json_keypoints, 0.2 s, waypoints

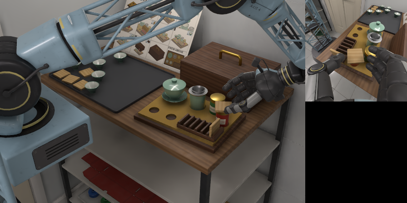R 704 -135 121, -43 69 -58, 85 53 0, 67, tips 0 -47 176, 30 44 178, 0 43 178, -30 44 178. Base. Camera -197 -745 838, 56 62 -56, 73 -68 -3
{"arm": {"points": [755.9, -217.3, 191.2, 667.5, -157.8, 121.1, 741.0, -111.7, 121.1], "thumb": [0.0, -46.6, 176.1], "index": [30.3, 43.6, 177.9], "middle": [0.0, 43.5, 178.1], "ring": [-30.3, 43.5, 178.0]}, "base": [0.0, 0.0, 0.000]}

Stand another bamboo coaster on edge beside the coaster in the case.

{"arm": {"points": [755.7, -216.0, 183.6, 667.5, -156.4, 113.4, 740.8, -110.5, 113.4], "thumb": [0.0, -46.5, 176.1], "index": [30.3, 43.9, 178.0], "middle": [0.0, 43.8, 178.1], "ring": [-30.3, 43.9, 178.0]}}
